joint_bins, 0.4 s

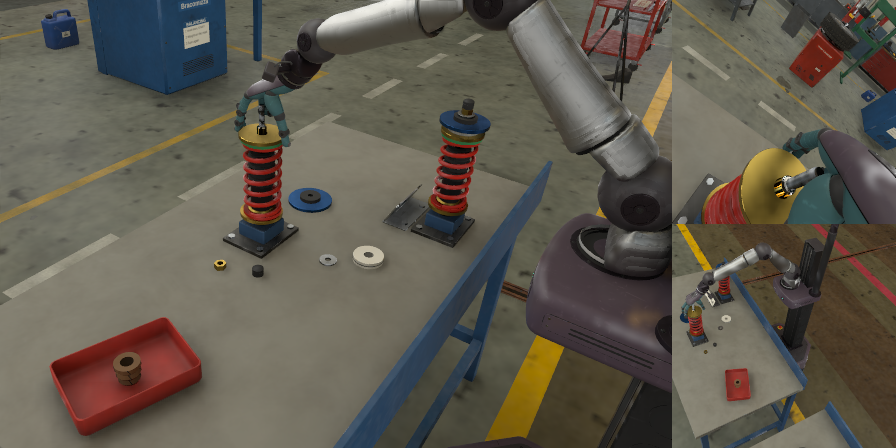R joints -7 48 -13 67 17 30 -11, 750 10 997, 0 0 -100, 100 -1 0, 96, tips 15 -12 123, 24 105 124, 6 107 125, -10 40 66, -22 39 60. Torso joints 695. Base. Camera 65 869 1502, 42 -72 -55, -84 -54 7

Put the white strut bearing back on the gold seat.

126 117 123 117 124 150 134 255 128 128 128 128 128 128 128 128 128 128 128 128 128 128 128 128 128 128 128
